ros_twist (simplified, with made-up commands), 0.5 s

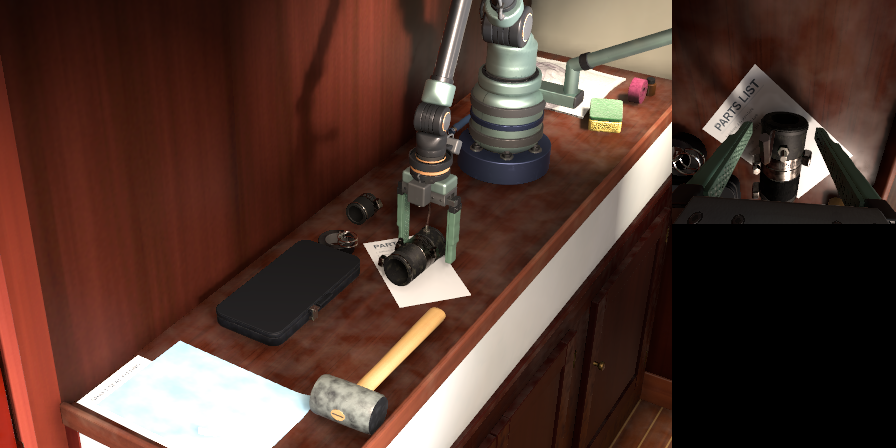R 382 43 914, 0 0 -100, 6 100 0, 80. Camera 1768 770 1909, -71 -47 -52, -54 84 -1

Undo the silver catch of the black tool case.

twist: {linear: {x: 0.066, y: -0.017, z: 0.128}, angular: {x: 0.05, y: -0.25, z: -0.49}}
gripper: {position: 0.067}
